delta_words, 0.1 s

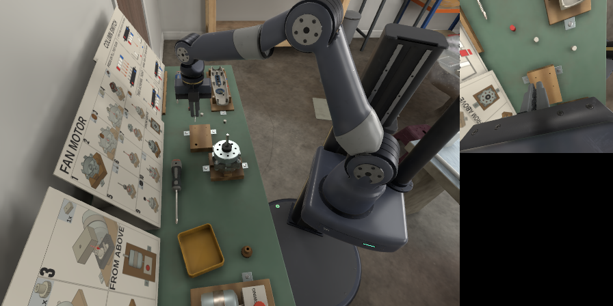R -92 562 681, 0 100 0, 99 0 12, 5. Base. Camera 652, 4 75 67, 100 -5 0

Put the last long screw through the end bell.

R right 15 up 39 near 14 cw 5 close 4 B500500500
